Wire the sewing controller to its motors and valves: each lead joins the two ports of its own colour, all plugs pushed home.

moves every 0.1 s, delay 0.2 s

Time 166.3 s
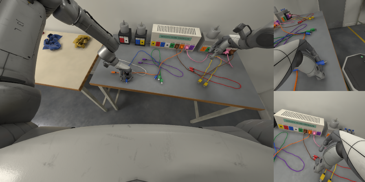C562 R599588358468594510542505591013t516530623i518572624m507547580r489543571e648513258 L480641348504591460401500489001t518462620i519437622m507453570r489455561e429521338 E500562

L499469498t500495499i501505498m500499499
L499463498t500496499i501504498
L499461499t500496499
L499463499t500495499i501505498
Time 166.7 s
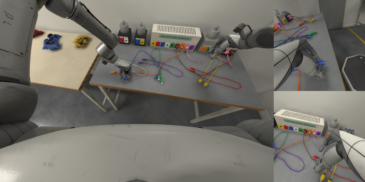C562 R599588358468594510542505591013t516530623i518572624m507547580r489543571e648513258 L479634348504591460401500489002t518462621i519436623m507452568r489454560e428514336 E500562

L499468499t500493498i501507497
L499481499t500496499i500505498
L499493500t500495499i500506498
L499499500t500495499
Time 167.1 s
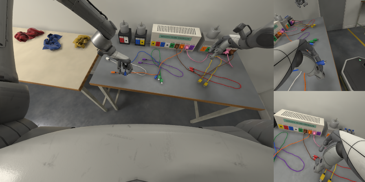C562 R599588358468594510542505591013t516530623i518572624m507547580r489543571e648513258 L479619348504592460401500489003t518462622i519436623m507451567r489454560e427501331 E500562

Lt500494498
hold
hold
L499499498
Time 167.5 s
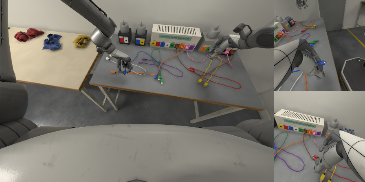C562 R599588358468594510542505591013t516530623i518572624m507547580r489543571e648513258 L479617348504591459401500489003t518462622i519436623m507451567r489454560e427500331 E500562

hold
L498499499
hold
hold
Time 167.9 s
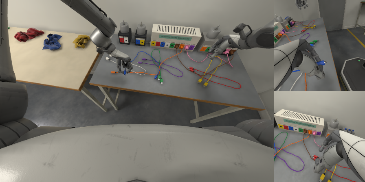C562 R599588358468594510542505591013t516530623i518572624m507547580r489543571e648513258 L479617348504591459401500489003t518462622i519436623m507451567r489454560e427500331 E500562

hold
B502498502
B508491506
B518481511
B528471517
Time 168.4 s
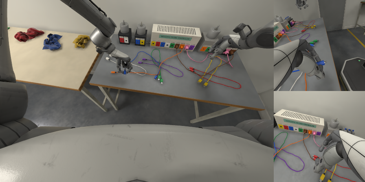C562 R599588358468594510542505591013t516530623i518572624m507547580r489543571e648513258 L479617348504591460401500489003t518462622i519436623m507451567r489454560e427500331 E500562

L503501503500500500500 B535464522
B541458526
B544455528
Lt500494498i501507497 B545454529
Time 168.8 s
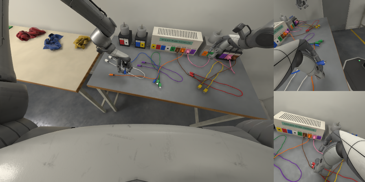C562 R599588359468594510542504591013t516530623i518572624m507547580r489543571e648513259 L480617349505591460401500489003t518462622i519436623m507451567r489454560e428500332 E500562

Lt500494498 B544455528
Lt500494498 B540459526
Lt500494498 B534465522
Lt500494498 B526473517
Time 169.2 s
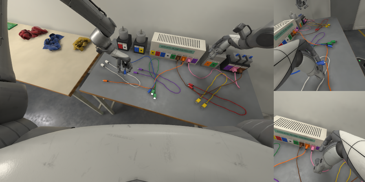C562 R599588358468594510542505591013t516530623i518572624m507547580r489543571e647513258 L479617348504591460401500489003t518462622i519436623m507451567r489454560e426500330 E500562

Lt500494498 B517483511
Lt500494498 B507493505
Lt500494498
Lt500494498
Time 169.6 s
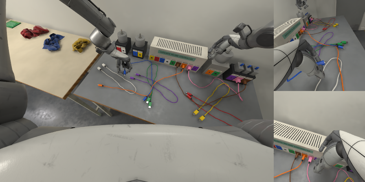C562 R598588357468594510542505591013t516530623i518572624m507547580r489543571e647512257 L478617347504591460401500489003t518462622i519436623m507451567r489454560e425500329 E500562

Lt500494498
Lt500494498
Lt499494498
Lt499494498
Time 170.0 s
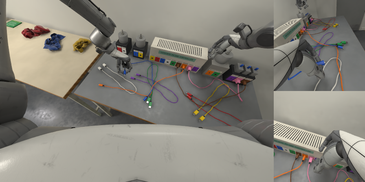C562 R599587358468594510542504591013t516530623i518572624m507547580r489543571e648513259 L479617348505592460401500489003t518462622i519436623m507451567r489454560e427500331 E500562

Lt499494498
Lt499494498
Lt499494498
Lt499494498
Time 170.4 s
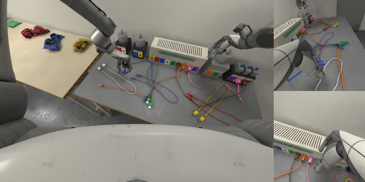C562 R599588358468594510542505591013t516530623i518572624m507547580r489543571e648513258 L479617348505591460401500489003t518462622i519436623m507451567r489454560e427500330 E500562

L500499504500492500500t499494498
L500498511500479500500t499494498
L500498516500469500500t499494498
L501499518500465499500t500492498i502508496
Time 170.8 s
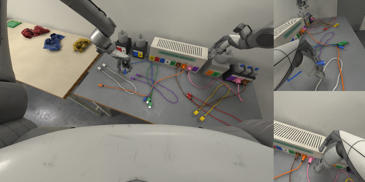C562 R599588358468594510542505591013t516530623i518572624m507547580r489543571e648513258 L479617349506591460401500485003t518462622i519436623m507451567r489454560e426500330 E500562

L501499519500464499500t500491497i502510495
L502499519500464499500t500489497i502511495
L502500518500464499500t500488496i502512494
L502501517500464499500t500486495i502514493
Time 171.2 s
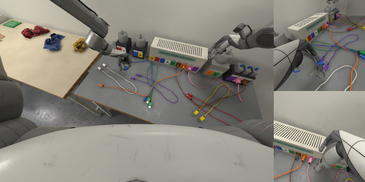C562 R599588358468594510542505591013t516530623i518572624m507547580r489543571e648513258 L481617357524591467419500442002t518462622i519436623m507451567r489454560e418499328 E500562

L502501516500464499500t501486495i503514493
L502501515500464500500t500486495e451552496
L501500516500464500500t500486495e465552499
L503499517501464499500t500486495e486545505
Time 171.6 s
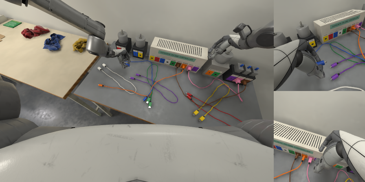C562 R599588358468594510542505591013t516530623i518572624m507547580r489543571e648513258 L483617365538591482458500409002t518462622i519437623m507451567r489454560e402507326 E500562

L504500517502463499500t500486495e505533511
L506501516502464499500t501486495
L506501516501464499500t501486495
L506502516501464500500t501486495
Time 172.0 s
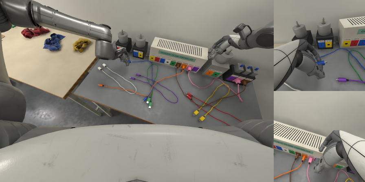C562 R599588358468594510542505591013t516530623i518572624m507547580r489543571e648513258 L484618373542591503509499400001t518461622i521437623m507451567r489454560e395525327 E500562

L506503516501463500500t501486495
L507503516501463500500t501486495
L508503517501464500500t501486495
L508505518501464500500t501486495
